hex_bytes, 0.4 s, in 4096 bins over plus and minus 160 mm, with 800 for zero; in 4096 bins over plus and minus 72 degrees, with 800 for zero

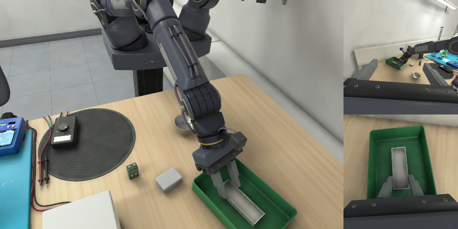R 156 508 281, 36 81 -46, -79 0 -61, 37. L 288 219 752, -28 7 -96, -96 3 28, 110. Camera 534, 2 69 72, 100 -3 0

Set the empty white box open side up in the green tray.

7FD807802800800800742800800800800800800000
